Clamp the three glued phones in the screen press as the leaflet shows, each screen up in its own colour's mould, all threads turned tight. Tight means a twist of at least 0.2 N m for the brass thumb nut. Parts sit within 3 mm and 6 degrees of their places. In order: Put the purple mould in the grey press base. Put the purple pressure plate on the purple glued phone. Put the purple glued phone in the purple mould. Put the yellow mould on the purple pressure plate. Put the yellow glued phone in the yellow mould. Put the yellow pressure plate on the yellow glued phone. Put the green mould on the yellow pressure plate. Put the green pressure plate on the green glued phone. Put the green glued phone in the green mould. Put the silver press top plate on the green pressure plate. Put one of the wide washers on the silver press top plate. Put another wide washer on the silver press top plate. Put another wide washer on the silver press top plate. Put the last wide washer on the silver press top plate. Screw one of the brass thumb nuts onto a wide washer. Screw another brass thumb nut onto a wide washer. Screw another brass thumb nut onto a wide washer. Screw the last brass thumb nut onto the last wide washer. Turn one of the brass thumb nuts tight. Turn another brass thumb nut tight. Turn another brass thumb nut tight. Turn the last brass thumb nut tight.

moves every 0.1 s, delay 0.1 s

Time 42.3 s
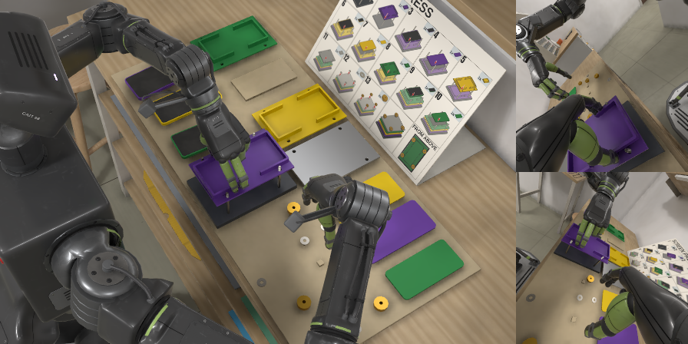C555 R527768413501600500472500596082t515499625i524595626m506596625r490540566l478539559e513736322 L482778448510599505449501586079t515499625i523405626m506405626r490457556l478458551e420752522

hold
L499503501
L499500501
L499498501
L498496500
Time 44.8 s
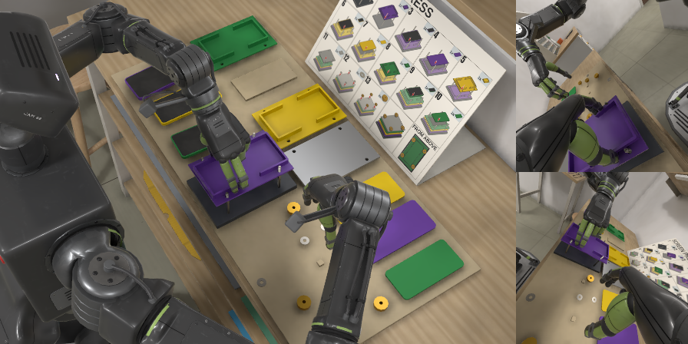C555 R527768413500600500472500596082t515499625i524595626m506596625r490540566l478539559e513736322 L482778448510599504448501586079t515499625i524405626m506405626r490457556l478458551e419752522

L499502501
L499501501t503457495i498523500
hold
L499499500
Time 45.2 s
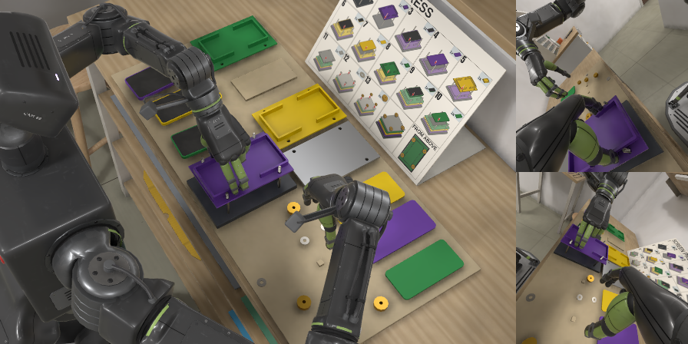C555 R527768413500600500472500596082t515499625i524595626m506596625r490540566l478539559e513736322 L482780448510599504448501586079t515499625i523405626m506405626r490457556l478458551e419753522

hold
L499499500
L499504501
L499512501
L499518500
L499520500501500499500
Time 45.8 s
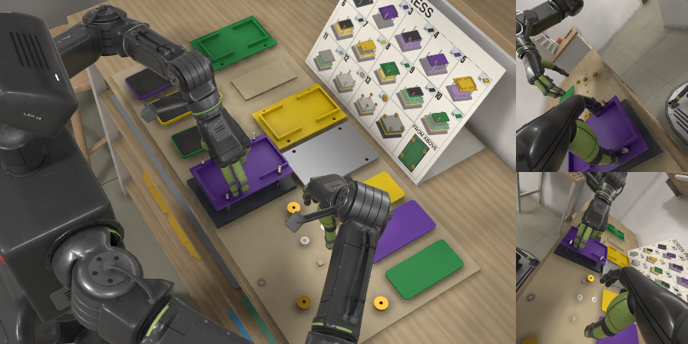C555 R527768413500600500472500596082t515499625i524595626m506596625r490540566l478539559e513736322 L482782448510599504448501586079t516499625i524405626m506405626r490457556l478458551e418755522

L499516501
L499510501
L499506500501499498500
L499502500
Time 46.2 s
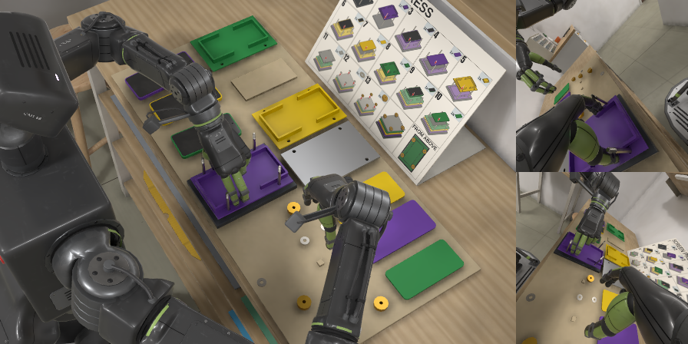C555 R527768413500600500472500596082t515499625i524595626m506596625r490540566l478539559e513736322 L482790448510599505449501586079t516499625i523405626m506405626r490457556l478458551e416758521

L499500500
L499500501
L499500501
hold
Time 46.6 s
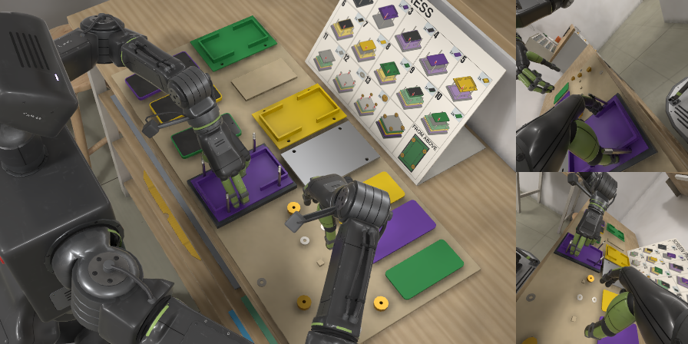C555 R527768413500600500472500596082t515499625i524595626m506596625r490540566l478539559e513736322 L482792448511599505448501586079t516499625i524405626m506405626r490457556l478458551e416759521

hold
L499499500500500499500
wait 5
L499500501t501478500i499511501m500511499
Lt500501500i500501500m500501500
Lt500502500i500498500m500498500
Lt500504500i500496500m500496500
